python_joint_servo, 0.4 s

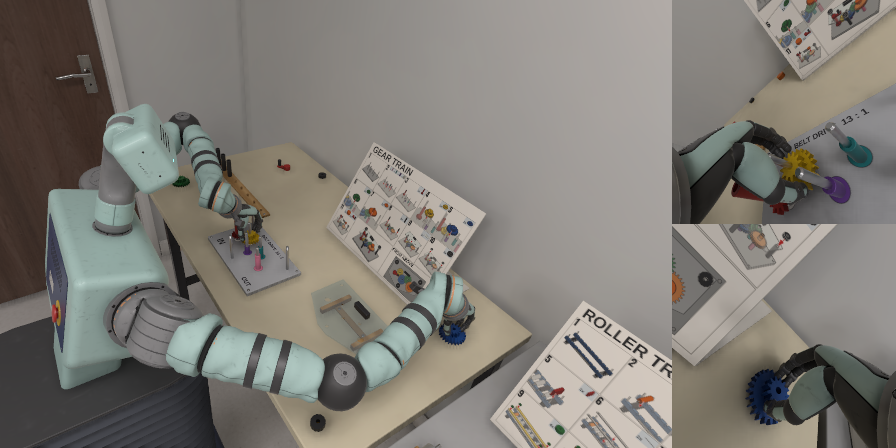R joints 73 62 -38 65 83 -74 40, 721 -394 23, 0 0 -100, 100 -6 0, 26, tips 13 20 104, 21 59 105, 5 58 105. L joints 105 63 -83 141 104 -127 169, 448 150 47, 2 2 -100, -92 -39 -3, 41, tips 12 -12 105, 21 -66 105, 5 -66 106. Torso joints 119. Base. Camera 58 -768 807, 49 65 -59, 82 -56 7
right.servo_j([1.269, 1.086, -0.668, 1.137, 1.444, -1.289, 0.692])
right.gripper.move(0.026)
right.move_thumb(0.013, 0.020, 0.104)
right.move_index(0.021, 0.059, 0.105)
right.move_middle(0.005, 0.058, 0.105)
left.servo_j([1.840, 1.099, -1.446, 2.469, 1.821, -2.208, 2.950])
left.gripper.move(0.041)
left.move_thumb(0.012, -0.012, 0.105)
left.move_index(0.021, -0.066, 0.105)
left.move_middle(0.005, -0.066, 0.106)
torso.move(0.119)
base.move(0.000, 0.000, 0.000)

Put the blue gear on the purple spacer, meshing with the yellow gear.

right.servo_j([1.267, 1.085, -0.668, 1.136, 1.444, -1.288, 0.689])
right.gripper.move(0.012)
right.move_thumb(0.014, 0.030, 0.102)
right.move_index(0.020, 0.054, 0.104)
right.move_middle(0.005, 0.054, 0.104)
left.servo_j([1.944, 1.142, -1.407, 2.465, 1.946, -2.200, 2.905])
